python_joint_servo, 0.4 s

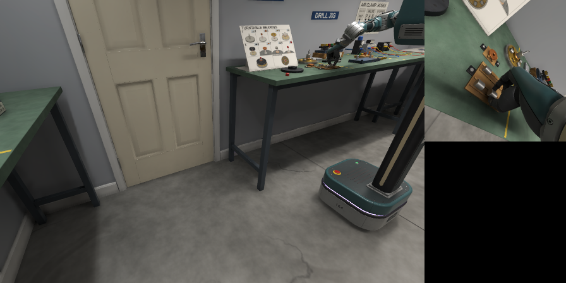R joints 81 28 -99 124 41 -102 91, 448 -27 881, -1 -26 -97, 100 -1 -1, 6, tips 15 31 124, 15 60 125, 7 44 66, -9 40 58, -21 40 53. Torso joints 666. Base. Camera -437 1315 1100, 78 -38 -50, -45 -89 -2
arm.servo_j([1.408, 0.483, -1.725, 2.163, 0.712, -1.781, 1.594])
arm.gripper.move(0.006)
arm.move_thumb(0.015, 0.031, 0.124)
arm.move_index(0.015, 0.060, 0.125)
arm.move_middle(0.007, 0.044, 0.066)
arm.move_ring(-0.009, 0.040, 0.058)
arm.move_little(-0.021, 0.040, 0.053)
torso.move(0.666)
base.move(0.000, 0.000, 0.000)

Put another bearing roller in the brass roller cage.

arm.servo_j([1.494, 0.574, -1.666, 2.170, 0.763, -1.643, 1.353])
arm.gripper.move(0.000)
arm.move_thumb(0.016, 0.045, 0.119)
arm.move_index(0.018, 0.045, 0.120)
arm.move_middle(0.007, 0.044, 0.063)
arm.move_ring(-0.010, 0.041, 0.056)
arm.move_little(-0.021, 0.041, 0.052)
